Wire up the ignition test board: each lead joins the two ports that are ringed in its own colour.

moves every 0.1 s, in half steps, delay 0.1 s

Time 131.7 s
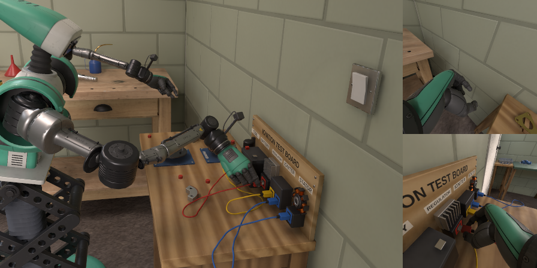C521 R544635505556582513530495405004t516534623i517561626m506545562r490543555l478542551e450603462 L470613667567571478470500405015t514474624i515432625m507457574r490459566l478461560e347564665

R497498499
R498500497
R501500494t502520492i503479491
R502500496t501512496i502488496
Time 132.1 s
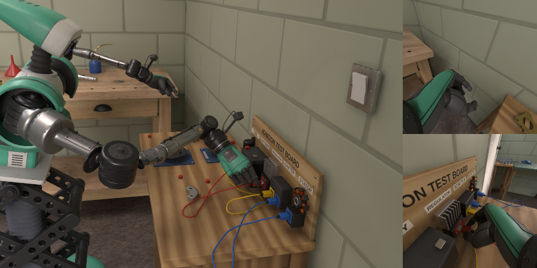C521 R544635505556582514530495405004t516533624i516560626m506545562r490543555l478542551e450603462 L470613668567571478470499405015t514474624i515432625m507457574r490459566l478461560e347564665

R503498501
hold
R502500503
hold
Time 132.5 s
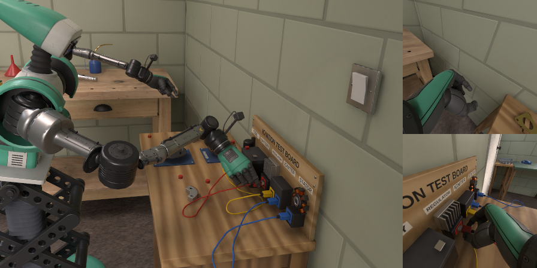C521 R544634504556582513530495405005t516533624i516561626m506545562r490543555l478542551e450603462 L470613668567571478470500405015t514474624i515432625m507457574r490459566l478461560e347564665

Rt501514496i502485495
Rt502516494i503482493
Rt502520493i503480492
R501500502499502498500t503524491i505476490m500500501
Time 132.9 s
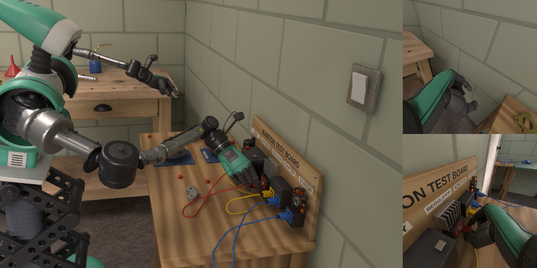C521 R544635505556582513530495405005t516533624i516560626m506545562r490543555l478542551e450603462 L470613668567571478470500405015t514474624i515432625m507457574r490459566l478461560e347564665

R501502504501506494500t503526489i505473488
R502504506502510492500t503527488i505472487
R504502507501512497500
R509498506498512508500i505472487
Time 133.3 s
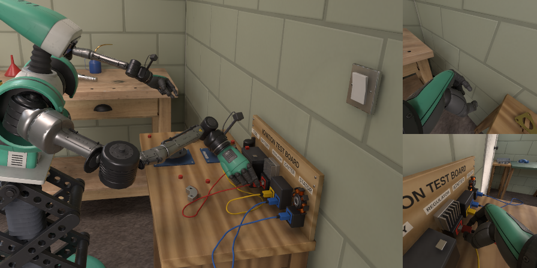C521 R544635505559580511526495404004t516534623i516560625m506545563r490543555l478542551e450604463 L469613668567571478470500405015t514474624i515432625m507457574r490459566l478461560e347564665

R513492508498508518500
R513492508499504520500
R510498508501504504500e508488519
R507506507501502490500t508524490
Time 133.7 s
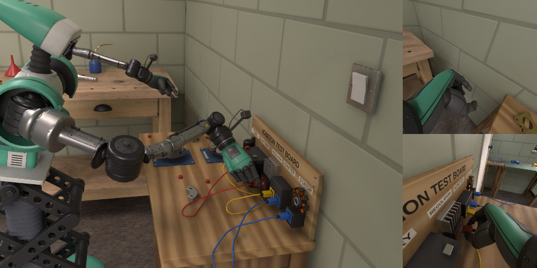C521 R545634505551585507520496402003t512536623i516562626m506545563r490543555l478542551e453602470 L469613667567571478470500405015t514474624i515432625m507457574r490459566l478461560e347564665

R507506507501500490500
R507506507501500494500
hold
hold
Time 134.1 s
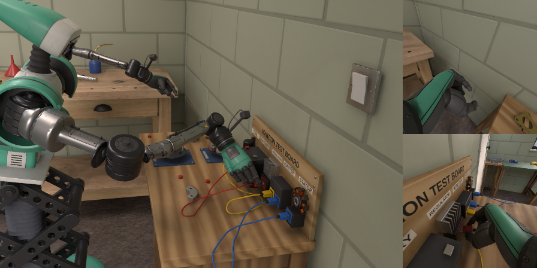C521 R545634505556583506518495402002t512536622i516562626m506545563r490543555l478542551e453602470 L469613667567571478470500405015t514474624i515432625m507457574r490459566l478461560e347564665

hold
R498502504500496500500
R489502502499494498500t510523490
R480502499501494497500
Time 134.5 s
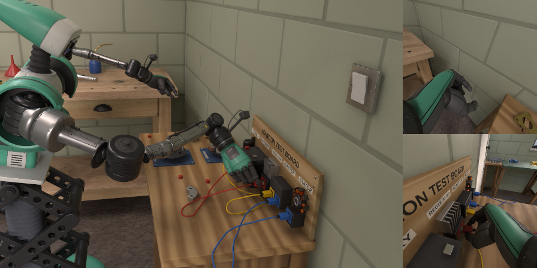C521 R545634505556583507519495402003t514535623i516562626m506545563r490543555l478542551e452602468 L469613667567571478470500405015t514474624i515432625m507457574r490459566l478461560e347564665

R475500495501494497500
R477498491t501522491i504474488
R483500492500496500500t498514495i502482493m500501499
R491500497t497510497i501486495
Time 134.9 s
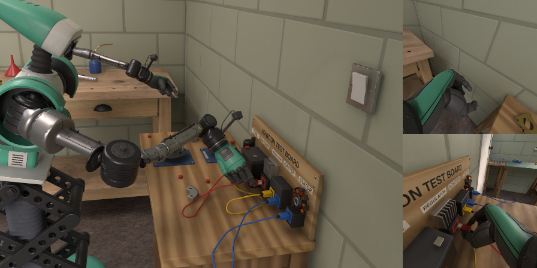C521 R541634505557582509522495403003t521534623i516561626m506545563r490543555l478542551e451603463 L470613668567571478470499405015t514474624i515432625m507457574r490459566l478461560e347564665

hold
Ri502487496
hold
hold
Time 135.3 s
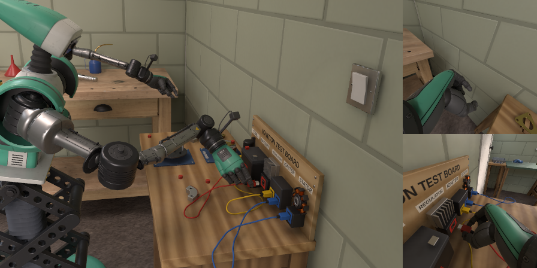C521 R540635504557582509523495403006t518533624i515560625m506546562r490543555l478542551e450603462 L470613668567571478470500405015t514474624i515432625m507457574r490459566l478461560e347564665

R504500502498502497500
R511502505494504494500
R514502507494504494500
R516500506
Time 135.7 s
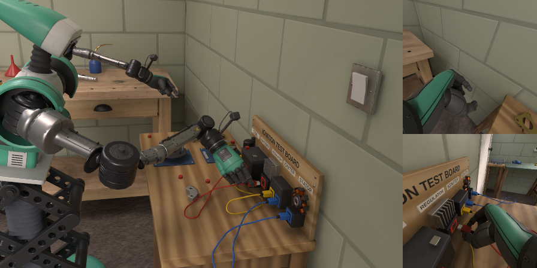C521 R541635505559581507522493403006t518533624i515560626m506546562r490543555l478542551e450604463 L470613668567571478470500405015t514474624i515432625m507457574r490459566l478461560e347564665

R511498502t498512496m500499501
R508498502
R506498501
R506500501
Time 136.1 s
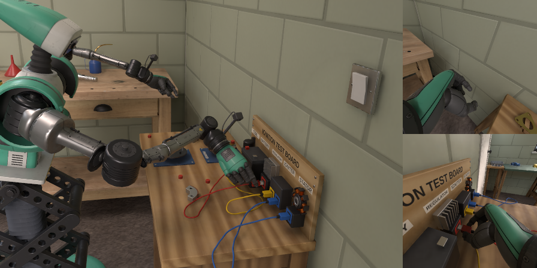C521 R543635506560580505521491403005t516533624i515561626m506545562r490543555l478542551e451603466 L470613668567571478470500405015t514474624i515432625m507457574r490459566l478461560e347564665

hold
hold
R502502503501504494500t502516495i503482493
R503504505501508490500t502519494i504479492
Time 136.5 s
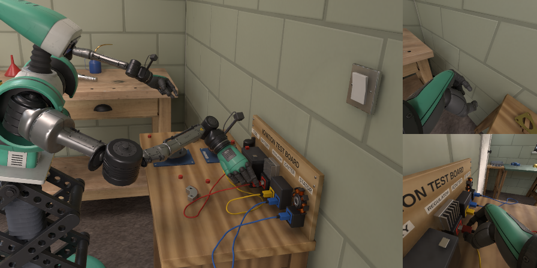C521 R544635506560580505521491403005t515533624i515561626m506545563r490543555l478542551e451603467 L469613668567571478470500405015t514474624i515432625m507457574r490459566l478461560e347564665

R507502507501510497500t503522492i504476490
R510498508499510510500t504524490i505474488
R514492510499508517500t504525489i502470485
R514494510501504519500t507524490
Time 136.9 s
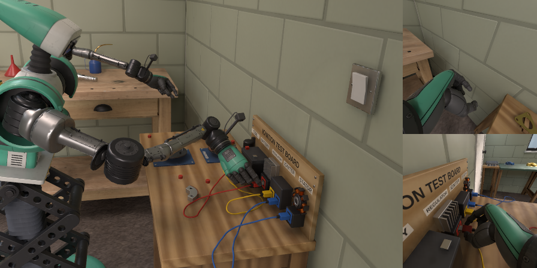C521 R544635505560580501513491401002t513536623i523561626m506545563r490543555l478542551e452604471 L469613667567571478470500405015t514474624i515432625m507457574r490459566l478461560e347564665

R510500508501502504500e507488514
R507506507501500490500t510524490i504471486
hold
R507504507501498494500
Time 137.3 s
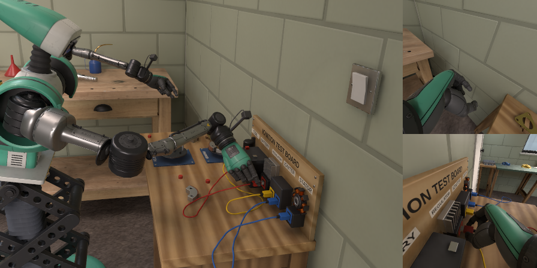C521 R545634506557582499511492401003t511535623i516561626m506545563r490543555l478542551e454602474 L469613667567571478470500405015t514474624i515432625m507457574r490459566l478461560e347564665

R509504506
Rt511524490i504470486
R509502506500500500500
R510500508501502504500
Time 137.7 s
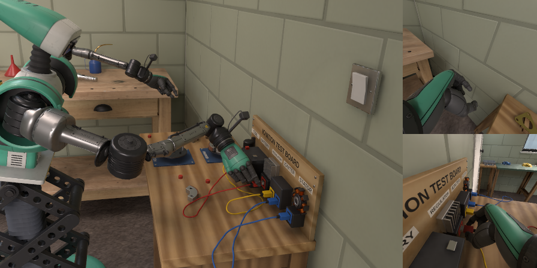C521 R545635506559581499511492401002t511536623i517562626m506545563r490543555l478542551e454602473 L469613667568571478470500405015t514474624i515432625m507457574r490459566l478461560e347564665

R512498507499504510500
R512496507499506510500
R510498508500506507500t512524490
R509504506501504497500
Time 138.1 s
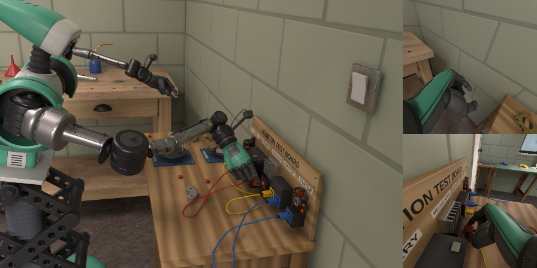C521 R546634507554584497508492401003t512535623i516562626m506545563r490543555l478542551e455601477 L469613667568571478470500405015t514474624i515432625m507457574r490459566l478461560e347564665

R505506504501502487500
R505508504499500481500
R507510503501500483500
R508504502499500496500
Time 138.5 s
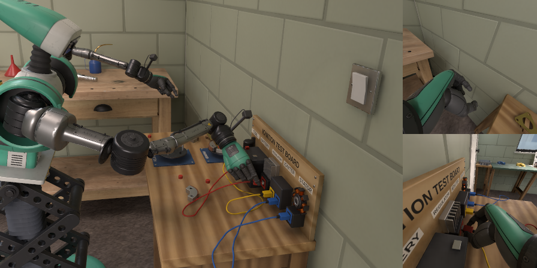C521 R546634507559581496505491401003t515535623i516561626m506545563r490543555l478542551e454602477 L469613668567571478470500405015t514474624i515432625m507457574r490459566l478461560e347564665

R511498502501498509500
R513496501501498516500
R513496501501500516500
R511500502501500504500
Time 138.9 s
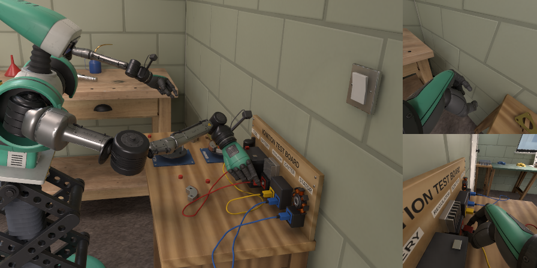C521 R546634507556583496505492400003t515535623i516561626m506545563r490543555l478542551e455601478 L469613668567571478470500405015t514474624i515432625m507457574r490459566l478461560e347564665

R508504502501500490500
R507504503499498488500
R508504502
hold
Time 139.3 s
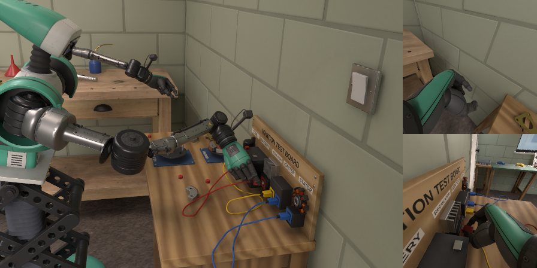C521 R546634507557582496505491401003t515535623i516561626m506545563r490543555l478542551e454602478 L469613667568571478470500405015t514474624i515432625m507457574r490459566l478461560e347564665

R508502502502500499500
R508504502501500497500
R508506502501500490500
R508508502501500483500
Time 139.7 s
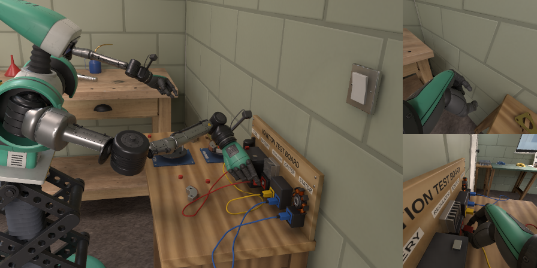C521 R546634507558581496505491401003t515535623i516561626m506545563r490543555l478542551e454602478 L469613668568571478470500405015t514474624i515432625m507457574r490459566l478461560e347564665

R511504502501498494500
R513500501502498513500
R516494502501500526500
R517492503501500526500
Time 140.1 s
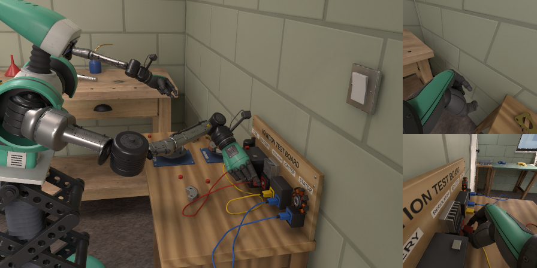C521 R546634507557582496505492400003t514535623i516561626m506545563r490543555l478542551e454602477 L469613667568571478470500405015t514474624i515432625m507457574r490459566l478461560e347564665

R514498503501498504500e504486509
R508506502499498481500t505525489e497506481
R506512501500498467500
R507516503500498467500
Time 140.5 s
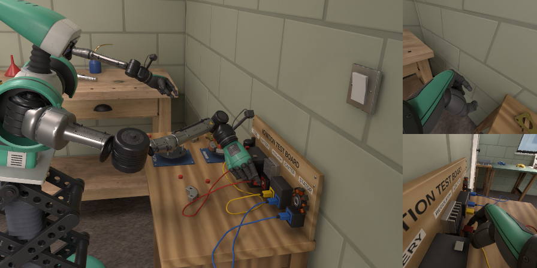C521 R546634507558582496505491401003t513535623i515562626m506545563r490543555l478542551e455600479 L469613667568570478470500405015t514474624i515432625m507457574r490459566l478461560e347564665

R511508502500498493500
R516498502502500521500
R519490504502498535500
R518488505502496535500
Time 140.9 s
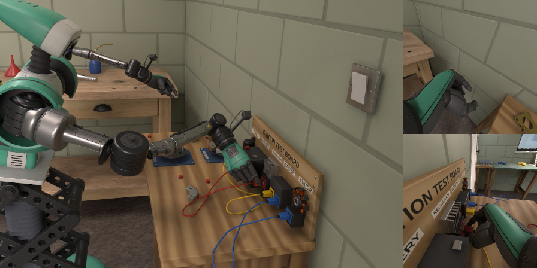C521 R547634507557582496505492400003t511536622i515562626m506545563r490543555l478542551e454602477 L469613667568571478470500405015t514474624i515432625m507457574r490459566l478461560e347564665

R512498504500496507500
R506508506499498477500
R505514504500500464500e491520472
R506516506500500467500
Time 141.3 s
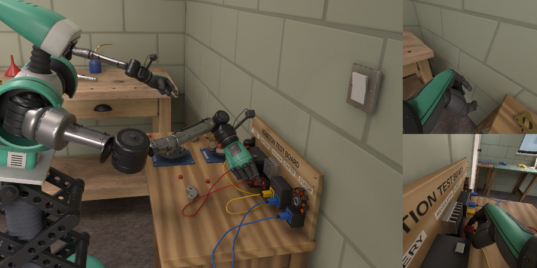C521 R547634507557582497506491401002t510536622i515562626m506545563r490543555l478542551e455601479 L469613667568570478470500405015t514474624i515432625m507457574r490459566l478461560e347564665

R509514506500498478500t507523491
R511510505
hold
hold
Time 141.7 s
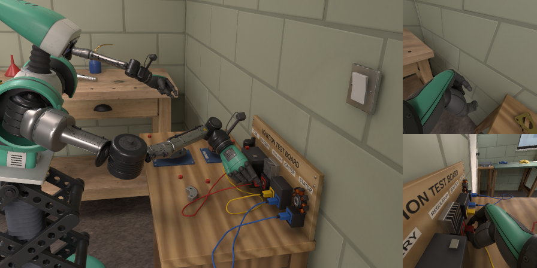C521 R547635507567574496505490401002t510537622i515563626m506545563r490543555l478542551e453603475 L469613667568570478470500405015t514474624i515432625m507457574r490459566l478461560e347564665

R507502503500494514500
R504498499499490524500
R501498497501486519500
R495500496500482507500
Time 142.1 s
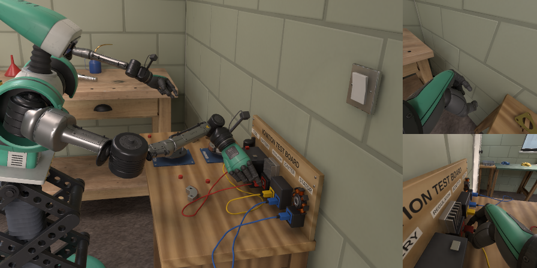C521 R546634507559581499510491401003t511536622i516562626m506545563r490543555l478542551e454602475 L469613668567571478470500405015t514474624i515432625m507457574r490459566l478461560e347564665

R493500497498486501500
R494500499500492500500t504519493i504477491
Rt500507498i501492498
Rt499500500i499501500
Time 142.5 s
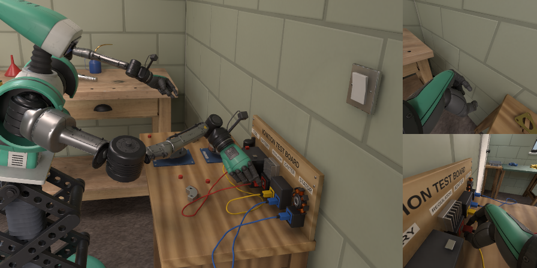C521 R545635506558582504518492402003t514535623i518562626m506545563r490543555l478542551e453602470 L470613668567571478470500405015t514474624i515432625m507457574r490459566l478461560e347564665

Rt498499500i497501500
Rt499499499i499502499
Rt499498499i499501499
Rt500494500i500505499m500500502r500499501l500499501
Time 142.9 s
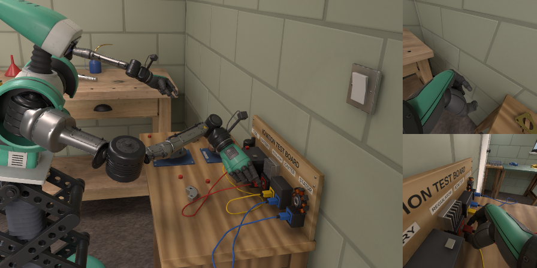C521 R545635506558582504519492402007t513533623i516565626m506545563r490543555l478542551e453602470 L470613668567571478470500405015t514474624i515432625m507457574r490459566l478461560e347564665

Rt501493501i500505500r500499502
Rm500499507r500499505l500498505
Rt502496501i500501500m500500506r500499504l500499504
R501500497502500499500i499499500m500500506r500498506l501498504
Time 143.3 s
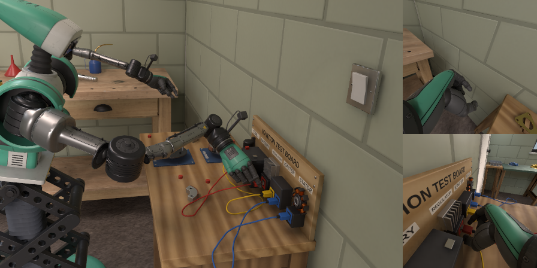C521 R545635506558582504519492402015t514526624i516570626m506544567r490542559l478540554e453602469 L470613668567571478470500405015t514474624i515432625m507457574r490459566l478461560e347564665

R499502496507498488500m500500502r500500504l501498503
R496502493514496478500m500500502r500501503l501499503
R494502494518496476500m500500502r500500502
R494502494514496478500e484508465
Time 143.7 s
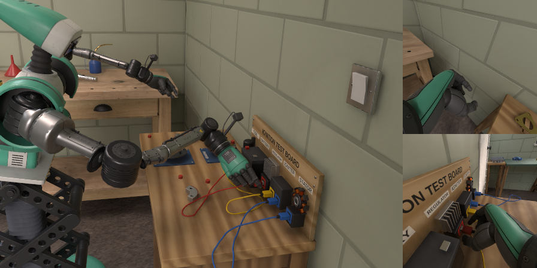C521 R545635506565575510520496402017t515525624i515569626m506544571r490541564l479538558e451604465 L470613668567571478470499405015t514474624i515432625m507457574r490459566l478461560e347564665

R496502498508498487500m500500502r500499501l500501501
Rm500500502r500499501
hold
Rt500502500i500496500r500500501l500500501
Rt500504500i500494500
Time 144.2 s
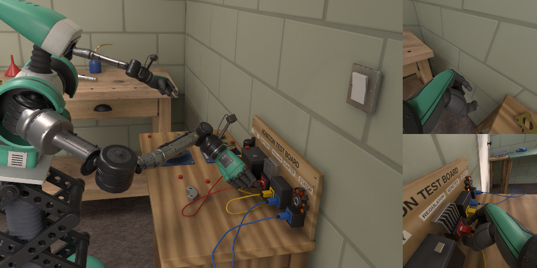C521 R545635505571569515521500402017t515525624i515569626m506544574r490540565l479539559e449605461 L470613668567571478470500405015t514474624i515432625m507457574r490459566l478461560e347564665

Rt500504500i500494500
Rt500504500i500494500
Rt500504500i501494500
Ri501494500
